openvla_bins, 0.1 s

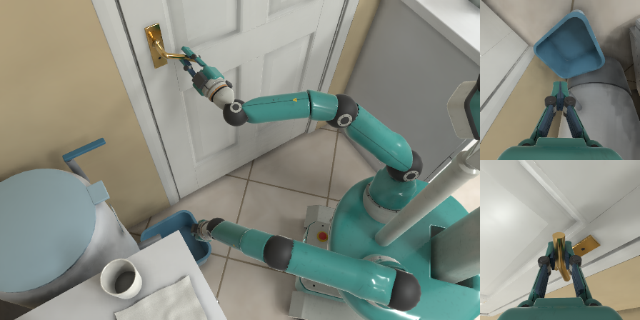R -156 -298 1067, -63 -74 26, -60 66 45, 14. L -171 278 1440, -42 22 88, -17 93 -31, 0. Camera 1769, 2 -49 -87

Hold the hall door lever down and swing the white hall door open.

136 137 123 128 125 125 0 128 128 128 128 128 128 0
